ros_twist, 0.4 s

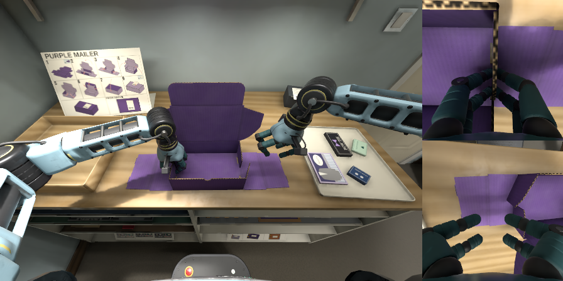R 429 -198 105, 0 17 -99, -2 98 17, 32, tips 19 -24 110, 19 24 110, -19 24 110, -19 -24 110. L 430 130 18, 1 -1 -100, -2 100 -1, 0, tips 19 7 129, 19 -4 129, -19 -5 129, -19 5 130. Base. Head 0 49. Camera 128 -1 510, 66 0 -75, 0 -100 0

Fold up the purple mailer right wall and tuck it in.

right_twist: {linear: {x: 0.003, y: -0.125, z: -0.139}, angular: {x: 0.71, y: 0.01, z: -0.02}}
right_gripper: {position: 0.017}
right_thumb: {thumb_x: 0.000, thumb_y: 0.020, thumb_z: -0.002}
right_index: {index_x: 0.000, index_y: -0.022, index_z: -0.002}
right_middle: {middle_x: 0.000, middle_y: -0.020, middle_z: -0.002}
right_ring: {ring_x: 0.000, ring_y: 0.020, ring_z: -0.002}
left_twist: {linear: {x: 0.000, y: -0.001, z: 0.000}, angular: {x: 0.00, y: 0.00, z: 0.00}}
left_gripper: {position: 0.000}
left_thumb: {thumb_x: 0.000, thumb_y: 0.000, thumb_z: 0.000}
left_index: {index_x: 0.000, index_y: 0.000, index_z: 0.000}
left_middle: {middle_x: 0.000, middle_y: 0.000, middle_z: 0.000}
left_ring: {ring_x: 0.000, ring_y: 0.000, ring_z: 0.000}
cmd_vel: {linear: {x: 0.000, y: 0.000}, angular: {z: 0.000}}
head: {pan: 0.00, tilt: 0.00}
